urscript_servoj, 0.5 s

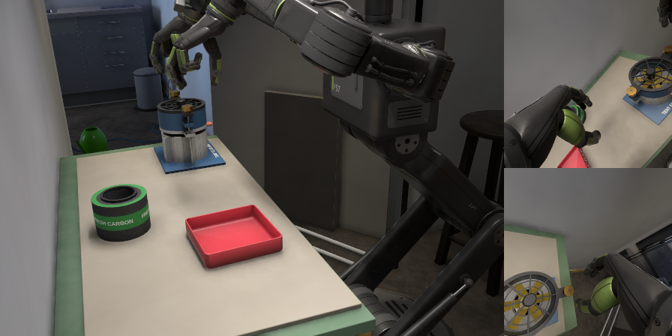R joints 124 48 -101 110 79 -101 92, 478 -247 221, -1 -1 -100, 80 -60 0, 52, tips 15 13 124, 24 78 125, 6 82 125, -10 40 67, -22 39 59. L joints 111 30 -78 105 81 -89 61, 468 45 248, 0 0 -100, -96 27 0, 52, tips 15 -13 124, 24 -78 125, 6 -82 125, -10 -40 66, -22 -39 60. Torso joints 334. Base. Camera 672 1103 486, -26 -89 -38, -95 30 -4
servoj([2.1671, 0.8302, -1.7580, 1.9144, 1.3855, -1.7580, 1.6134]) # right
rq_move(117) # right
set_thumb([0.015, 0.013, 0.124]) # right
set_index([0.024, 0.078, 0.125]) # right
set_middle([0.006, 0.082, 0.125]) # right
set_ring([-0.010, 0.040, 0.067]) # right
set_little([-0.022, 0.039, 0.059]) # right
servoj([1.9325, 0.5199, -1.3615, 1.8302, 1.4136, -1.5470, 1.0567]) # left
rq_move(117) # left
set_thumb([0.015, -0.013, 0.124]) # left
set_index([0.024, -0.078, 0.125]) # left
set_middle([0.006, -0.082, 0.125]) # left
set_ring([-0.010, -0.040, 0.066]) # left
set_little([-0.022, -0.039, 0.060]) # left
set_torso([0.334])
set_base([0.000, 0.000, 0.0000])

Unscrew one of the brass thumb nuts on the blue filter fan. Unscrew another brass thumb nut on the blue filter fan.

servoj([2.1341, 0.8031, -1.7924, 1.9624, 1.3652, -1.7235, 1.7033]) # right
rq_move(162) # right
set_thumb([0.015, 0.024, 0.124]) # right
set_index([0.023, 0.070, 0.125]) # right
set_middle([0.006, 0.071, 0.125]) # right
set_ring([-0.010, 0.040, 0.065]) # right
set_little([-0.021, 0.039, 0.059]) # right
servoj([1.8394, 0.5265, -1.3031, 1.7868, 1.4857, -1.3956, 0.6802]) # left
rq_move(163) # left
set_thumb([0.015, -0.024, 0.124]) # left
set_index([0.023, -0.070, 0.125]) # left
set_middle([0.006, -0.071, 0.125]) # left
set_ring([-0.010, -0.040, 0.065]) # left
set_little([-0.021, -0.039, 0.059]) # left
set_torso([0.335])
set_base([0.000, 0.000, -0.0001])
